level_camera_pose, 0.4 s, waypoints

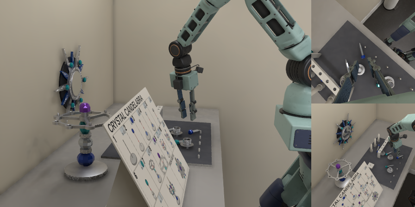R 142 365 1373, 17 97 20, 75 0 -66, 34. Base. Camera 1268, 1 23 97, 100 -2 0
R535591593517597520575500434034 B500500500

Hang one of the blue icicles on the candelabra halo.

R537609595517597519576500435034
